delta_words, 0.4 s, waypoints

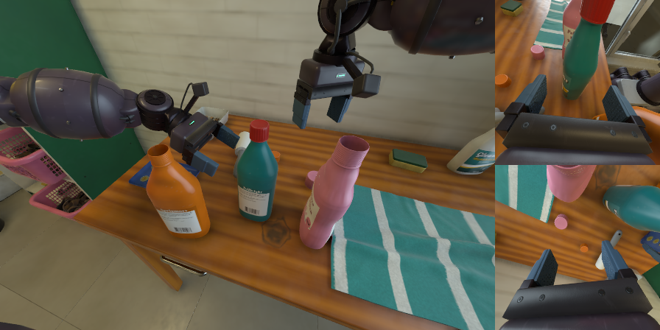R 146 180 345, 0 100 -1, -96 0 -29, 74. L -55 254 316, 84 42 -35, -38 -1 -93, 94. Camera 427, 0 68 74, 100 0 0

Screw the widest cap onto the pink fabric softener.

R right 40 down 70 away 20 ccw 41 L up 1 away 1 tipleft 1
